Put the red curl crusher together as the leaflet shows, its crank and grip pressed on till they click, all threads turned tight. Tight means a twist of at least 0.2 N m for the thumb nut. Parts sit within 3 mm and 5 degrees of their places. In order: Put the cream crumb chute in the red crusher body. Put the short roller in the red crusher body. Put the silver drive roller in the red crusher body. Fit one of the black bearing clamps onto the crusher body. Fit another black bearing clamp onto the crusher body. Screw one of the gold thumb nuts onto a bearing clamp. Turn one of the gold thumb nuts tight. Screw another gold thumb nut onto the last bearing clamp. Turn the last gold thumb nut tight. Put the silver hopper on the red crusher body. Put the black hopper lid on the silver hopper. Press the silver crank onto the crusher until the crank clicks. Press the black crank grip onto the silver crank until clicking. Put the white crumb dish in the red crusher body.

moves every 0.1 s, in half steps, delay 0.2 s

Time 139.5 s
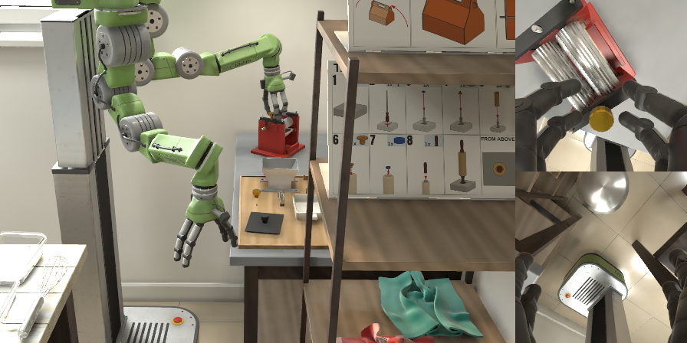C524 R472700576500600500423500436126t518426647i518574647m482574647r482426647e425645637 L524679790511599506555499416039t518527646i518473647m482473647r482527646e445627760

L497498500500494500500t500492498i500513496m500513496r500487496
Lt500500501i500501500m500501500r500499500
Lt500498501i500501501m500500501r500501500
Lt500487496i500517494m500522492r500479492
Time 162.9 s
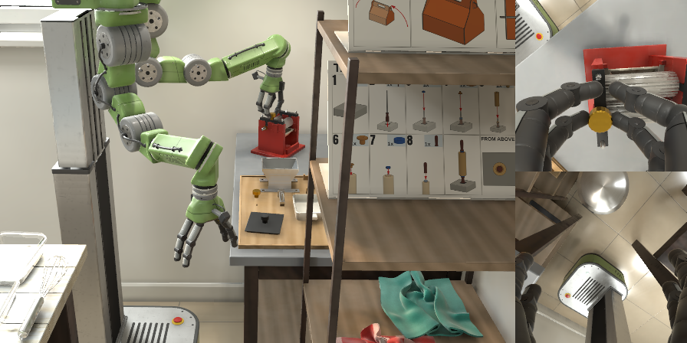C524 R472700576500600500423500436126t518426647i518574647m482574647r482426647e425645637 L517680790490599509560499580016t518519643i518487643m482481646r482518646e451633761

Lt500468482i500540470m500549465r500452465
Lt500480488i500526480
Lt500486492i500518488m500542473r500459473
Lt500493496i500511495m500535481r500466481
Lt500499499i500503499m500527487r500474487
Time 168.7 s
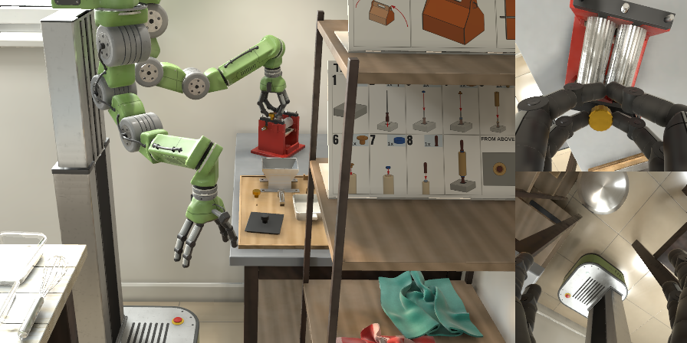C524 R472700575500600500423500436126t518426647i518574647m482574647r482426647e425645637 L522680791506599512593499463016t518519643i518487642m482481646r482519646e450645761

L496500501500492500500t500502501i500494501m500494501r500506501
L492500500500452500500m500499500r500501500e504496499
L486498500500408500500t500498500i500501500m500501500r500499500
L483498500500384500500t500498500i500502500
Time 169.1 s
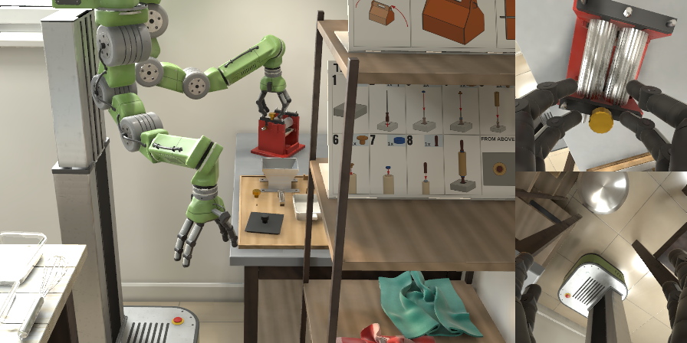C524 R472700576500600500423500436126t518426647i518574647m482574647r482426647e425645637 L521680792504599513597499476045t518531646i518469647m482472647r482528647e450644761

L482498496500378500500i500502500
L484498493500378500500i500502500
L486498492500388500500t500499500i500502500m500502500r500497500
L491500494500428500500t500494500i500507500m500508500r500492500
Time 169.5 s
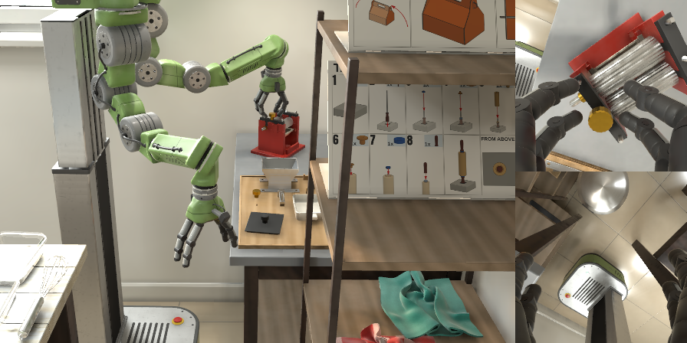C524 R472700576500600500423500436126t518426647i518574647m482574647r482426647e425645637 L518680791493599512583499556041t518529646i518471647m482473646r482527647e451636761

L494500497500470500500t500489500i500512500m500511500r500489500
Lt500489500m500505500r500495500
Lt500496500i500505500r500495500
Lt500498499i500505498m500506498r500494498
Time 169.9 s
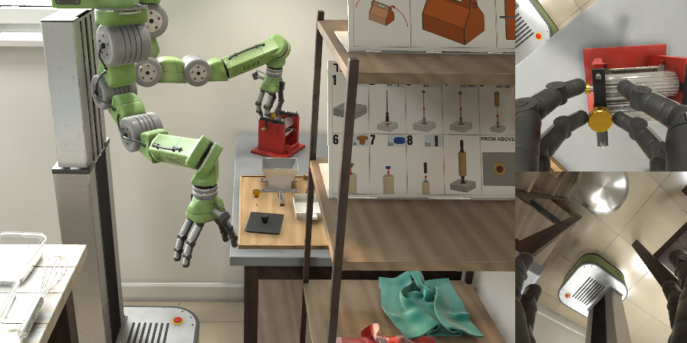C524 R472700576500600500423500436126t518426647i518574647m482574647r482426647e425645637 L517680790490599509560499580021t518519646i518481647m482480647r482520647e451633761

Lt500490495i500517492m500520492r500480492
Lt500481491i500529485m500532484r500468484
Lt500477488i500532480m500540476r500460476
Lt500485492i500520488m500538478r500462478
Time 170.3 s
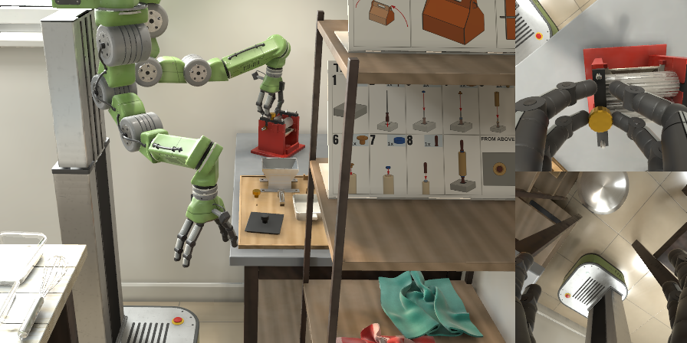C524 R472700576500600500423500436126t518426647i518574647m482574647r482426647e425645637 L517680790490599509560499580000t518508642i518497640m482482646r482518646e451633761

L499498501500508500500t500492496i500511494m500530485r500470485
L503498506500548500500t500499499i500502499m500521491r500479491
L507498510500592500500t500506502i500492503m500512496r500489496
L510498510500616500500t500510503i500486505m500505499r500496499
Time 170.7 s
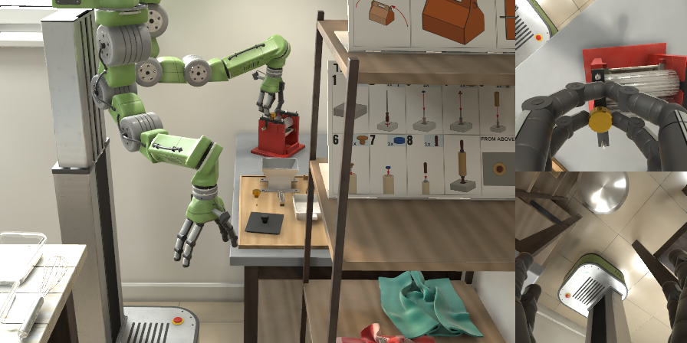C524 R472700576500600500423500436126t518426647i518574647m482574647r482426647e424645637 L517680791491599510570499571000t518509642i518497640m482482646r482517646e451634761

L513498507500620500500m500505499
L514498503500622500500t500492496i500511495m500524490r500476490
L513500498499614499500t500475487i500533479m500541475r500459475
L507500498499574499500t500469481i500541469m500550463r500450463
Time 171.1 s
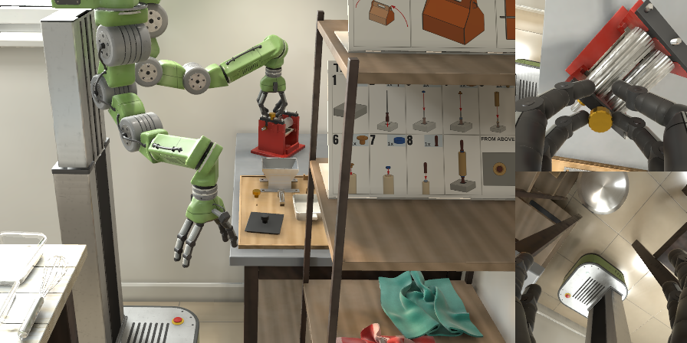C524 R472700576500600500423500436126t518426647i518574647m482574647r482426647e425645637 L521680792501599513600500496010t518515644i518489643m482481646r482518647e450642761

L501498501501530499500t500480487i500527479m500547467r500453466
Lt500486492i500519488m500540476r500460475
L499498501500502500500t500492495i500511494m500532483r500467482
Lt500499499i500502499m500524490r500476489
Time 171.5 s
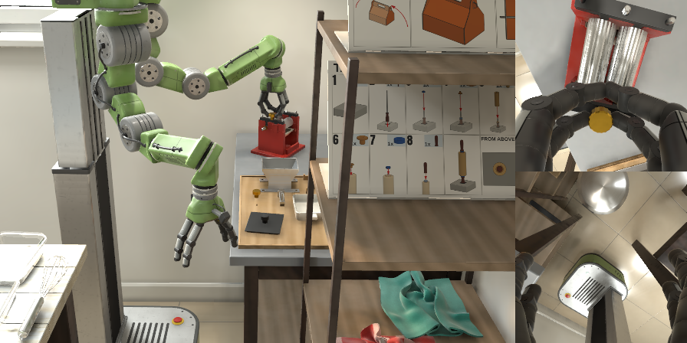C524 R472700576500600500423500436126t518426647i518574647m482574647r482426647e425645637 L522680792506599513593499464000t518508641i518498639m482483645r482517646e450645761

Lt500505502i500493503m500515495r500485494
Lt500512504i500484506m500505499r500495498
Li500485506m500504499r500496499
Lt500493496i500509495m500524489r500476489
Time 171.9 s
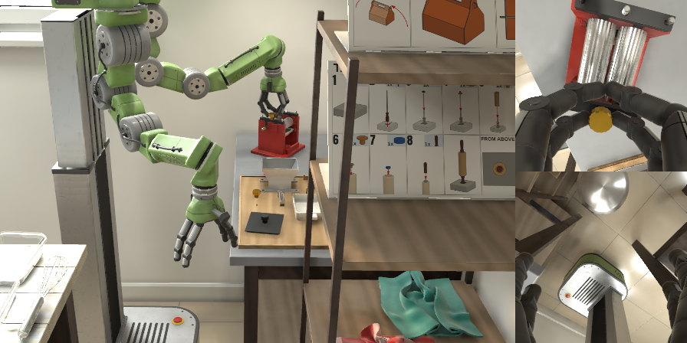C524 R472700576500600500423500436126t518426647i518574647m482574647r482426647e425645637 L522680792505599512593499464007t518514643i518491642m482482646r482518646e450644761

Lt500474486i500534478m500542474r500458474
Lt500468480i500541468m500550463r500450462
L497498500t500480488i500526481m500547467r500453466
Lt500487493i500518489m500541475r500459475
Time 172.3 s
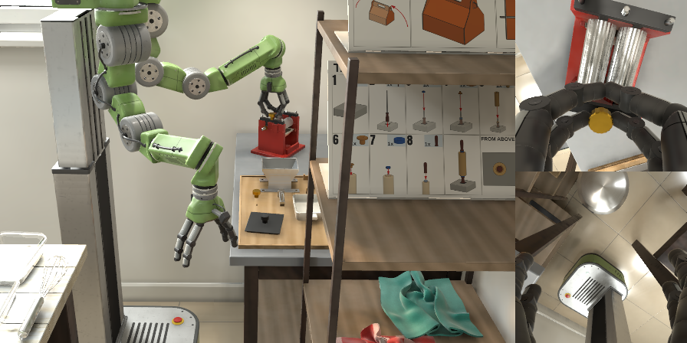C524 R472700576500600500423500436126t518426647i518574647m482574647r482426647e425645637 L522680792505599512593499464000t518508640i518498637m482483646r482517646e450644761

Lt500493496i500510495m500533482r500466482
Lt500500499i500502499m500525488r500475488
Lt500506502i500494503m500516494r500484494
Lt500512504i500484506m500506498r500494498
Lt500509503i500488505m500508497r500491497
Lt500489495i500513493m500529486r500470485
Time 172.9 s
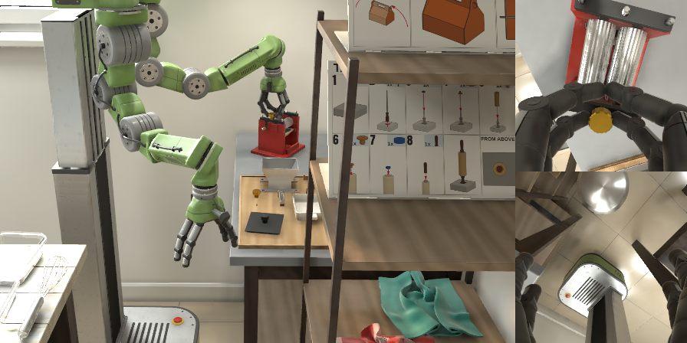C524 R472700576500600500423500436126t518426647i518574647m482574647r482426647e425645637 L522680792506599512593499464007t518515642i518492641m482482646r482518646e450644761

Lt500471484i500536475m500545470r500454469
Lt500471483i500538472m500549464r500450463
Lt500483490i500523484m500545469r500454469
Lt500489494i500515491m500539477r500461477
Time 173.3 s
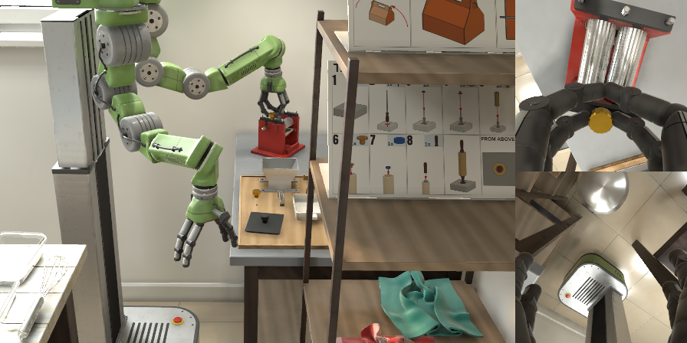C524 R472700576500600500423500436126t518426647i518574647m482574647r482426647e425645637 L522680792505599512593499464000t518508640i518498638m482483646r482517646e450645761

Lt500493496i500511494m500535481r500464480
Lt500504501i500497502m500520491r500479491
Lt500518505i500478508m500500499r500500499
Lt500523506i500470509m500491501r500509501
Lt500517504i500476506m500490501r500510500
Lt500506502i500489502m500491501r500509501
L494500500500478500500m500496500r500504500
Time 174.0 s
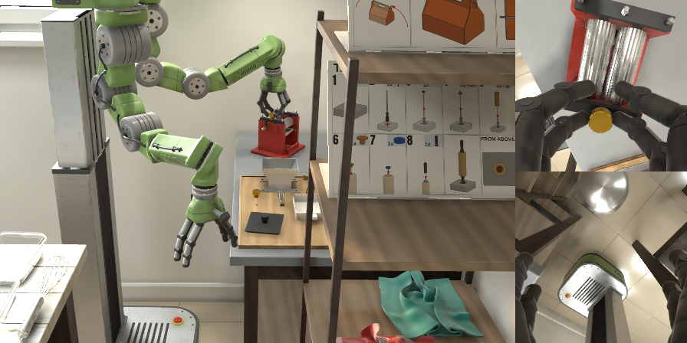C524 R472700576500600500423500436126t518426647i518574647m482574647r482426647e425645637 L522680792506599512593499464036t518528645i518476646m482478646r482522646e450644761

L489498500500432500500t500499500i500501500m500499500r500501500e504490499
Re501508499 L484498502500396500500t500498500m500501500r500499500e508480500
L484498499500382500500
L483500495500380500500i500501500
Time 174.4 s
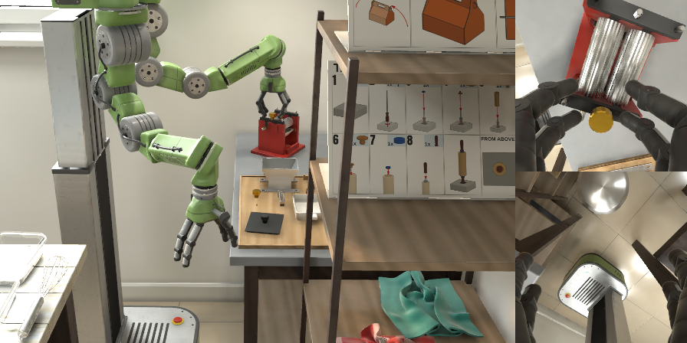C524 R472700576500600500423500436126t518426647i518574647m482574647r482426647e425645637 L520680792502599513600499494044t518530646i518470647m482472647r482528647e451642761

L484498490500380500500t500499500i500501500
L487498493500400500500t500496500i500505500m500505500r500495500
L491498497500446500500t500491500i500510500m500510500r500489500
L497500500500482500500t500489500i500511500m500507500r500495500
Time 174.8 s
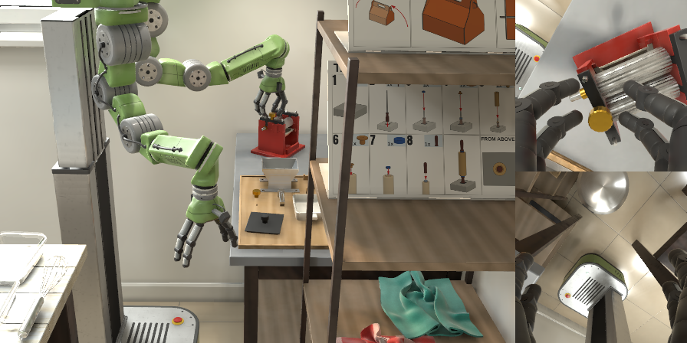C524 R472700576500600500423500436126t518426647i518574647m482574647r482426647e425646636 L517680791491599510571499570040t518528646i518472647m482473647r482527647e451634761

Lt500495500i500506500m500505500r500494500
Lt500496500i500505500m500501500r500496500
L497498500t500495498i500510496m500512496r500488496
Lt500485494i500523489m500526489r500475489
